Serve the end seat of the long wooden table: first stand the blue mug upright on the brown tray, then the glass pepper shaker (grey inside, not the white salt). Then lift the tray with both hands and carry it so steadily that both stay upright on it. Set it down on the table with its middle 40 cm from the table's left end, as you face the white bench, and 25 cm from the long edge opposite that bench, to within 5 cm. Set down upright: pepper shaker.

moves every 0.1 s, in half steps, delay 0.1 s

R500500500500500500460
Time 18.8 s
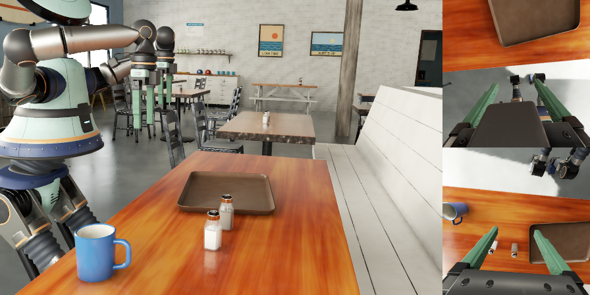C512 R446547518500600500521500598080e379499498 L447543624500600500480500402080e431493692

R496504490499502498460
R493512474499506498460
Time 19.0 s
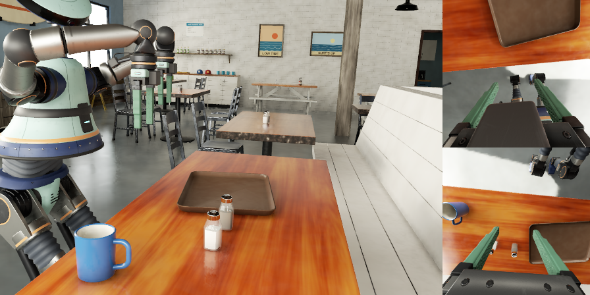C512 R446547517500600500521500598070e379499498 L448543624500600500480500402080e431493692

R488520455499512496468
R483528438498516494500
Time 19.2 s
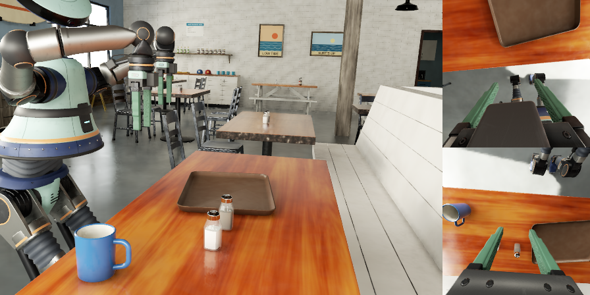C512 R445549514501600499524501597052e378500497 L447543624500600500480500402080e431493692

R480534422496520493500
R477540412495524494500
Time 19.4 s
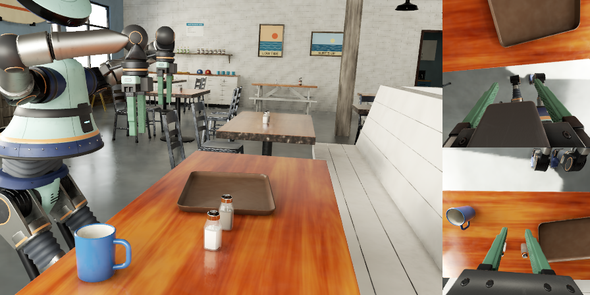C512 R443552506503600498531501595034e374503494 L447543624500600500480500402080e431493692

R476544405493526492500
R475542400495526491500e449526478
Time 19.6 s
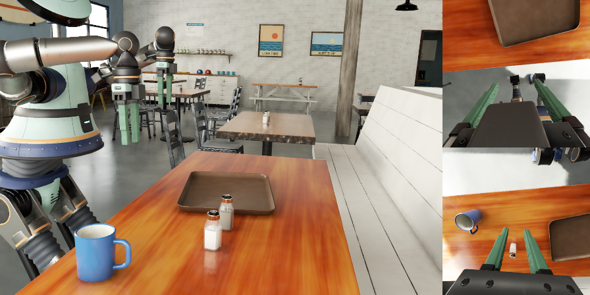C512 R441557496505600496540502592034e369506491 L448543624500600500480500402080e431493692

R473544399495526491500
R474542403495526491500
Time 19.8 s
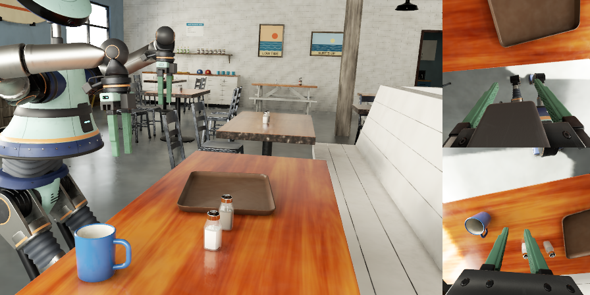C512 R438562485508599493549502587034e363509489 L447543623500600500480500402080e431493692

R474544403495526491500
R473542402492524491500
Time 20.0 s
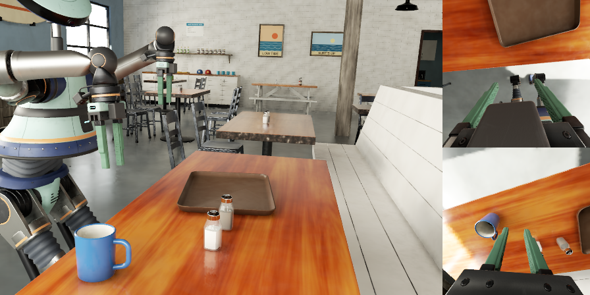C512 R435567474511599491557502582034e359513487 L448543624500600500480500402080e431493692

R474542403492524491500
R476542405495524491500
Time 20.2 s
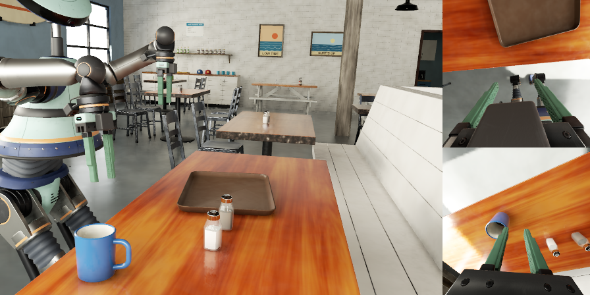C512 R432572463513598487565502576034e355516486 L447543624500600500480500402080e431493692

R478538413496522493500
R480532428495520494500
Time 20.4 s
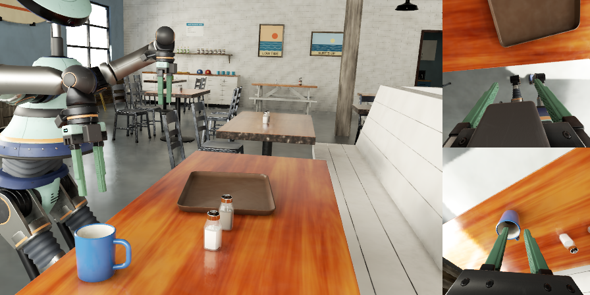C512 R429576453515598484571501570034e353518485 L448543624500600500480500402080e431493692

R485522446495514494500
R489516459496510495500
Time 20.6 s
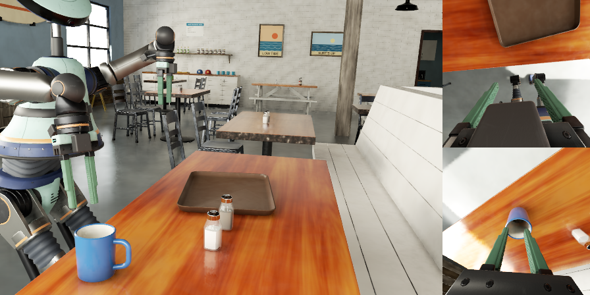C512 R427580446515597481576500565034e352519485 L447543624500600500480500402080e431493692

R493510474499506498500
hold
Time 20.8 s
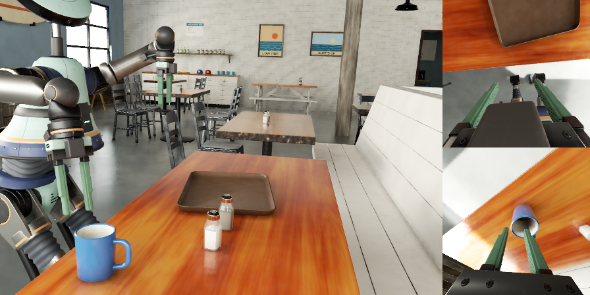C512 R425581442516597480578500562034e352520485 L447543624500600500480500402080e431493692

hold
hold
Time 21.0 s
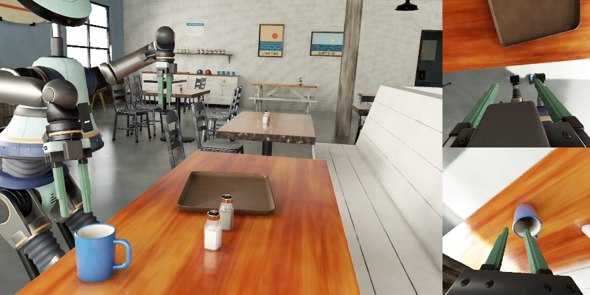C512 R425581441516597480578500562034e352520485 L448543624500600500480500402080e431493692

hold
R500514494499502498500
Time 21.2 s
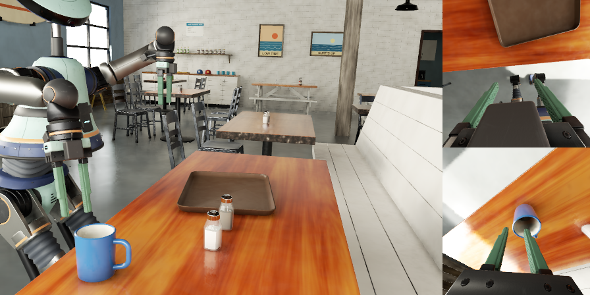C512 R425581441516597480578500562034e352520485 L447543624500600500480500402080e431493692

R499530490
R501542489e510500502
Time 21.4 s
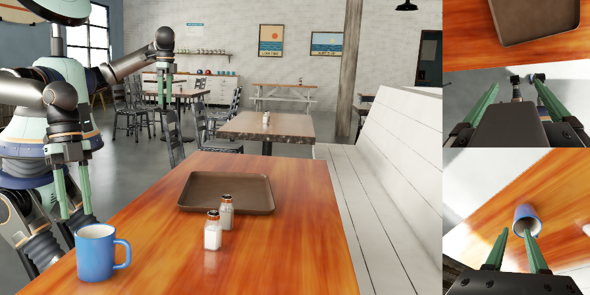C512 R425583440516596479579500562034e352520485 L447543624500600500480500402080e431493692

R504546489
R506544489
